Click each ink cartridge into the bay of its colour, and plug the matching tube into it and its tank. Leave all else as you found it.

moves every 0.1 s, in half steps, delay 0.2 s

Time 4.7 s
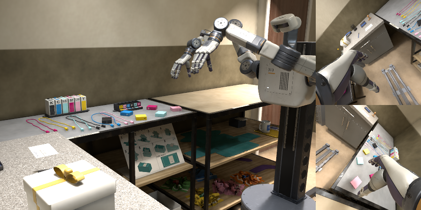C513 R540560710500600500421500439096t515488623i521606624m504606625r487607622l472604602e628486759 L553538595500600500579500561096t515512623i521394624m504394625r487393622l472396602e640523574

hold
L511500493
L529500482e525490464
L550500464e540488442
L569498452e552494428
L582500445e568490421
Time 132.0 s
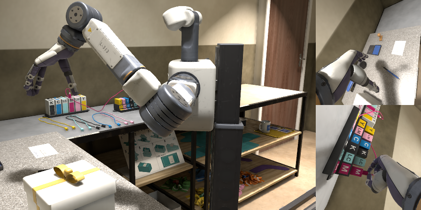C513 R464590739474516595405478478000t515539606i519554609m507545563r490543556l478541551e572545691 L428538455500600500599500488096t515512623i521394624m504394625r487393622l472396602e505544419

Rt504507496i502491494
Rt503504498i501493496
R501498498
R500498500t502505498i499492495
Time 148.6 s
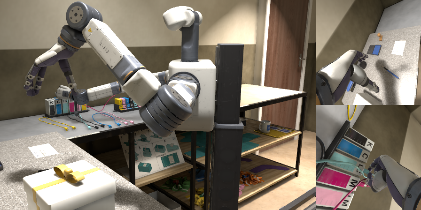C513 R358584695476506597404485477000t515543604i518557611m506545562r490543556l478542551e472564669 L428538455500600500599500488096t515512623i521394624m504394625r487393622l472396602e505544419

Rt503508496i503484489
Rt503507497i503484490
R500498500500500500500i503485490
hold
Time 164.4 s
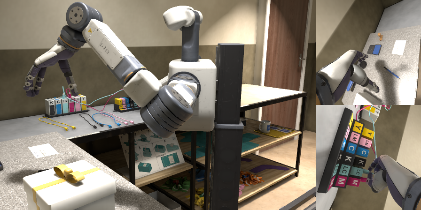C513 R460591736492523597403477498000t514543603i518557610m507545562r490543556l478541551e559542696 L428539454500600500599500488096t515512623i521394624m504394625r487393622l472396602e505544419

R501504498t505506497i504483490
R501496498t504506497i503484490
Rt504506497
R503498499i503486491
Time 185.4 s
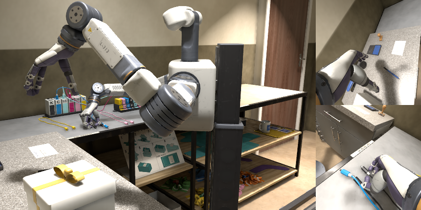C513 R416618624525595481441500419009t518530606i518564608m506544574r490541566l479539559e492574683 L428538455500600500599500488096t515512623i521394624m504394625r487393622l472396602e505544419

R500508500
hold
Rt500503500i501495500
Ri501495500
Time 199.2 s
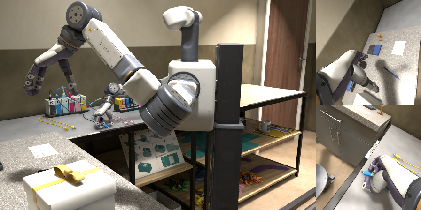C513 R433617620521596480431500427011t518529606i518565607m506544574r490540566l478539559e508574691 L428538455500600500599500488096t515512623i521394624m504394625r487393622l472396602e505544419

Ri500496501
Ri501496501
Ri501495500
Rt500498500i500497500
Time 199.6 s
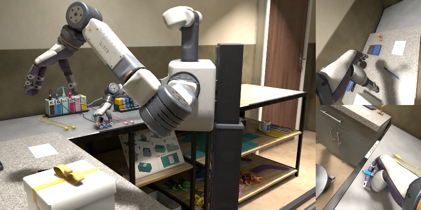C513 R433617620521596480431500427005t518533606i518561608m506544574r490540566l478539559e508574691 L428538455500600500599500488096t515512623i521394624m504394625r487393622l472396602e505544419

Rt500501499i500497498m500500499
Rt501505497i501495497m500500497r500500497l501501498
Rt501509495i502493495
R500498500t501510496i502491496m500500497r500500497l501501497
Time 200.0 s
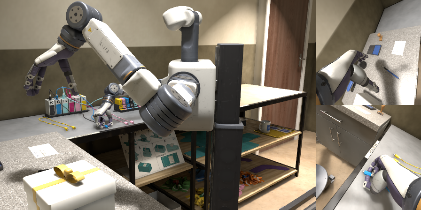C513 R433617620521596480431500427003t518533606i518558607m506544573r490540565l478539559e508574691 L428538455500600500599500488096t515512623i521394624m504394625r487393622l472396602e505544419

Ri501491496m500500497r500500497
Rm500500497l501500498
Rm500500497r500500497l500500498
Rm500500497r500500497l500500498
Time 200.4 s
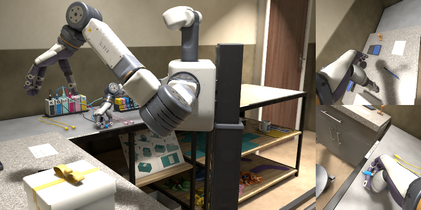C513 R433617620521596480431500427002t518534606i518557607m506544569r490540561l479540556e508574691 L428538455500600500599500488096t515512623i521394624m504394625r487393622l472396602e505544419

R500494500
R500484500m500500497r500501497l500501498e498488503
R506474506
R516470516m500500497l500501498
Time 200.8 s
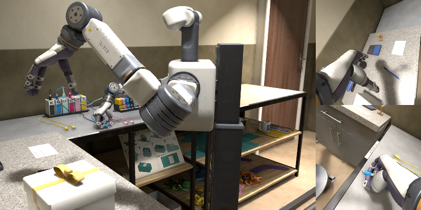C513 R433615620521596480431500427002t518534606i518557608m506544566r490540559l478540554e508573691 L428538455500600500599500488096t515512623i521394624m504394625r487393622l472396602e505544419

R525478528
R532492537m500501498r500501499l500501498
R532510537
R524524527
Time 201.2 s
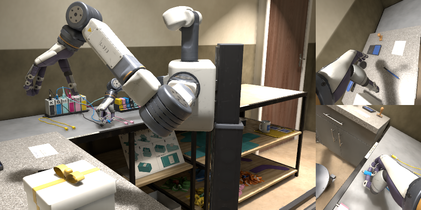C513 R438611626521596480431500427002t518534606i518557608m507544563r490541557l478541552e514568694 L428538455500600500599500488096t515512623i521394624m504394625r487393622l472396602e505544419

R514528515r499502499
R505526507
R501518503
hold
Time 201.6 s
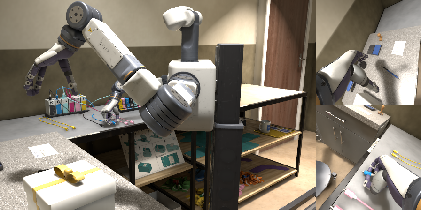C513 R441616630521596480431500427002t518534606i518557608m506545562r490543556l478542550e518568696 L428538455500600500599500488096t515512623i521394624m504394625r487393622l472396602e505544419

hold
hold
Rt500504498i501496498
Rt501500500i500499500
Rt500498500i500502500
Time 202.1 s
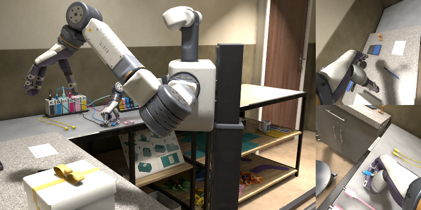C513 R441617630521596480431500427002t518534606i518558608m506545562r490543556l478542550e518568695 L428538455500600500599500488096t515512623i521394624m504394625r487393622l472396602e505544419

Rt500496500i499504500
Rt499493500i499507499m500499503r500499502l500499501
Rt499494500i499507499m500499507r501497503l501498505
Rt500498500i500504500m500499509r500498506l500498504
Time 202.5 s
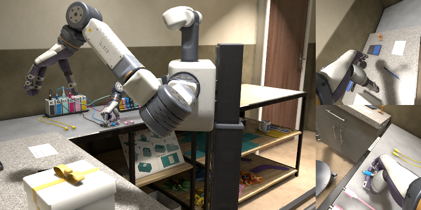C513 R441617630521596480431500427008t517530606i518562608m506545563r490543556l478542551e518568695 L428538455500600500599500488096t515512623i521394624m504394625r487393622l472396602e505544419

Rm500499507r500499504l501498506
Rm500500505r500500503
Rr500501504l501499504
R500492500
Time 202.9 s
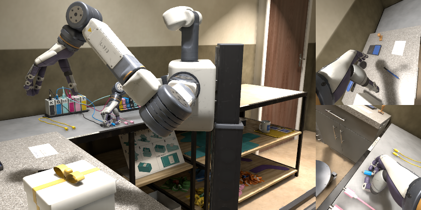C513 R441617630521596480431500427012t517528606i518566608m506543572r490541561l478539557e518568695 L428538455500600500599500488096t515512623i521394624m504394625r487393622l472396602e505544419

R500480500m500500501r500500502
R493468501500502500500r500500502
R478460502498508499500
R460462505498514499500r500499501
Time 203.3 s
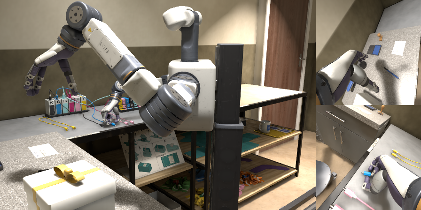C513 R441613630521596480431500428012t517528606i518566608m506543574r490541565l479539559e518567696 L428538455500600500599500488096t515512623i521394624m504394625r487393622l472396602e505544419

R447476509498518499500r500499501
R442490509498518499500
R444496510498518499500
R455498507500516500500
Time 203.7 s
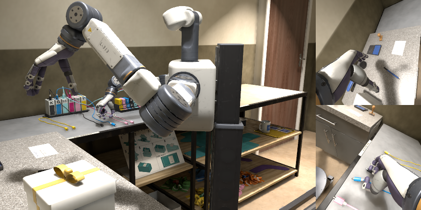C513 R430608631520595476423500437012t517528606i518566608m506543574r490540566l479539559e512568694 L428538455500600500599500488096t515512623i521394624m504394625r487393622l472396602e505544419

R468500505500512500500
R480500503500506500500
hold
hold
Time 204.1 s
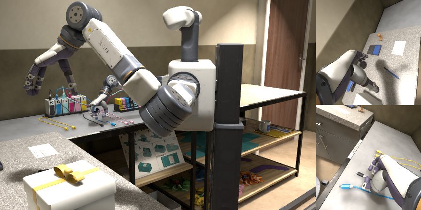C513 R423607632518595474417500444012t517528606i518566608m506543574r490540566l479539559e508570692 L428538455500600500599500488096t515512623i521394624m504394625r487393622l472396602e505544419

hold
hold
hold
hold
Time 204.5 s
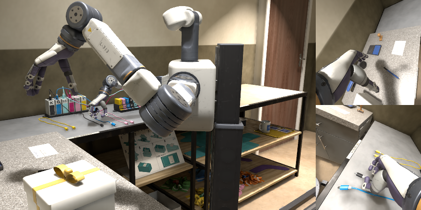C513 R422607632518595474417500444012t517528606i518566608m506543574r490540566l479539559e508570692 L428538455500600500599500488096t515512623i521394624m504394625r487393622l472396602e505544419

hold
hold
hold
hold
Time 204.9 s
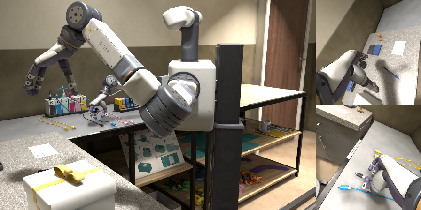C513 R422607632518595474417500444012t517528606i518566608m506543574r490540566l479539559e508570692 L428538455500600500599500488096t515512623i521394624m504394625r487393622l472396602e505544419

hold
hold
hold
hold
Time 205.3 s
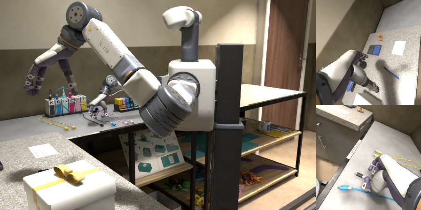C513 R423607632518595474417500444012t517528606i518566608m506543574r490540566l479539559e508570692 L428538455500600500599500488096t515512623i521394624m504394625r487393622l472396602e505544419

hold
hold
hold
hold
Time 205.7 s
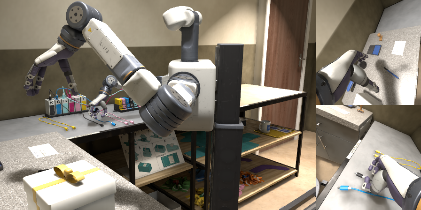C513 R423607632518595474417500444012t517528606i518566608m506543574r490540566l479539559e508570692 L428538455500600500599500488096t515512623i521394624m504394625r487393622l472396602e505544419

hold
hold
hold
hold
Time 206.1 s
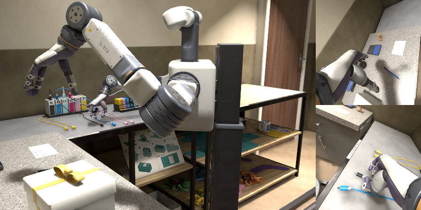C513 R422607632518595474417500444012t517528606i518566608m506543574r490540566l479539559e508570692 L428538455500600500599500488096t515512623i521394624m504394625r487393622l472396602e505544419

hold
R501508498500502500500t500501500i500499500
R503518495t500504499i500496499m500500499r500500499e505496503
R506528494500502500500t500502499i500498499m499500500
R506532494500502500500t500505498i500495498m500500498r500501498l500501499
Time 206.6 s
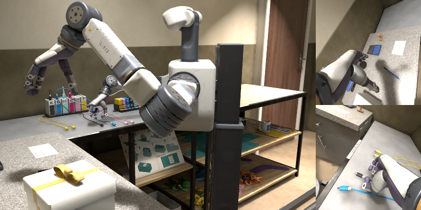C513 R423609632518595474417500444011t518528606i518566608m506543574r490540566l479539559e508570692 L428538455500600500599500488096t515512623i521394624m504394625r487393622l472396602e505544419

R506534494500502500500t500499501i500501501m500500501r500500501l500500501
R502532497500502500500r500500501l500500501
R501524498
R500514500
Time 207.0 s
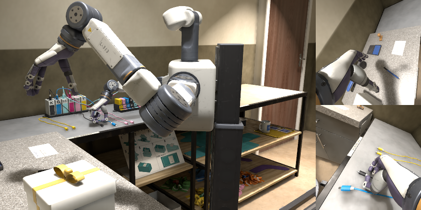C513 R424615631517595473416500445007t518532605i518563607m506543573r490540565l478539559e509571692 L428538455500600500599500488096t515512623i521394624m504394625r487393622l472396602e505544419

hold
R500502500
hold
hold
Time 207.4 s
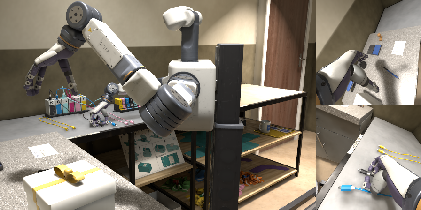C513 R424618631517595473416500446009t518530606i518564608m506543574r490540566l478539560e509572692 L428538455500600500599500488096t515512623i521394624m504394625r487393622l472396602e505544419

Rt500505500i500495500
hold
Ri501495500
Ri501495500
Ri501495500
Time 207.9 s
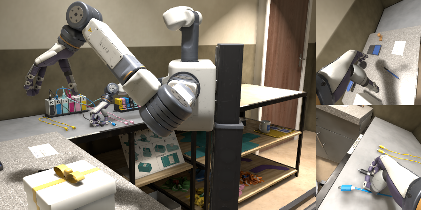C513 R424618631517595473416500446003t518534606i518561608m506543574r490540566l478539560e509572692 L428538455500600500599500488096t515512623i521394624m504394625r487393622l472396602e505544419

Rt499497500i500495500
Rt500496500i500495500
Rt500500499i500499499
Rt501505498i501497497m500500498r500500498l501501498
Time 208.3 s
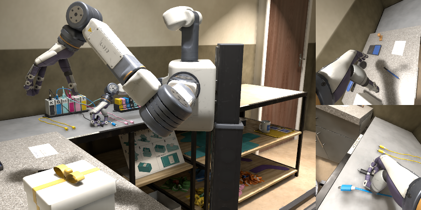C513 R424618631517595473416500446001t518534606i519555608m506543574r490540566l478539560e509572692 L428538455500600500599500488096t515512623i521394624m504394625r487393622l472396602e505544419

Rt501510497i502494496m500500497r500500497
Rt501510496i502492496l501500497
Rt500506498i500495498m500500497r500500497l501500497
Rt500503499i499497499m500500497r500500497
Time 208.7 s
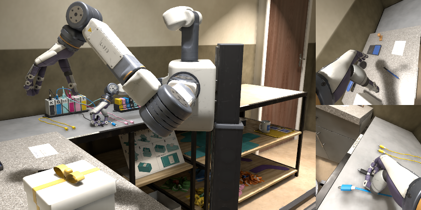C513 R424618631517595473416500446000t518536605i520553606m506543572r490540564l479540558e509572692 L428538455500600500599500488096t515512623i521394624m504394625r487393622l472396602e505544419

Rm500500497r500500497l500500498
R500496500m500500497r500500497l500500498
R500492500t500504499m500500497l500500498
R500484500
